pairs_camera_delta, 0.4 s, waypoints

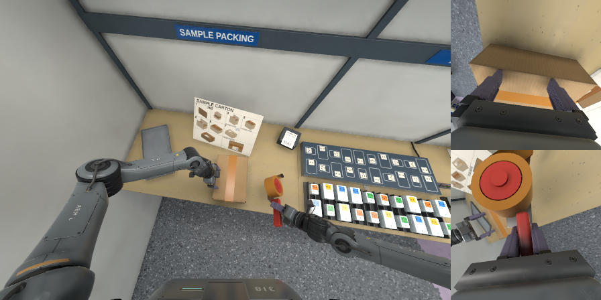R 246 277 738, -48 -9 87, 66 62 43, 26. L -49 161 850, 28 40 87, 11 -92 39, 94. Base. Head 0 67. Camera 1765, 0 -39 -92

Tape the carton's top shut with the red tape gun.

R: position x=+50 y=-53 z=+53 rotation rx=+8.8 ry=+16.5 rz=-17.9 grip=-26 | L: position x=-1 y=+2 z=+5 rotation rx=+0.0 ry=-0.4 rz=-0.4 grip=+1 | base forward=+0 left=+0 turn_left=+0.0
